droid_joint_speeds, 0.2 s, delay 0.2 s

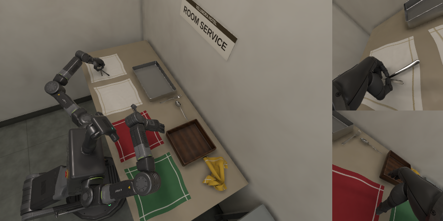R joints 148 14 -84 100 -91 96 -93, 503 36 938, 0 0 -100, 100 0 0, 96, tips 15 -12 123, 21 106 124, 4 106 125, -13 107 122, -28 104 102. L joints 96 125 -62 81 100 -68 -4, 259 761 842, 0 0 -100, -80 -60 0, 0, tips 18 -36 107, 19 -52 108, 7 -45 64, -10 -42 57, -22 -42 52. Torso joints 58. Base. Camera 354 -429 1875, 24 51 -82, 94 -32 8

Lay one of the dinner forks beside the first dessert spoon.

[0.00, 0.00, 0.00, 0.00, 0.00, 0.00, 0.00, 0.00, 0.000, 0.000, 0.000, 0.000, 0.000, 0.000, 0.000, 0.000, 0.000, 0.000, 0.000, 0.000, 0.000, 0.000, 0.000, 0.03, -0.37, 0.19, -0.82, 0.23, -0.43, -1.12, 1.00, 0.000, 0.000, 0.000, 0.000, 0.000, 0.000, 0.000, 0.000, 0.000, 0.000, 0.000, 0.000, 0.000, 0.000, 0.000, 0.000, 0.000, 0.000, 0.00]
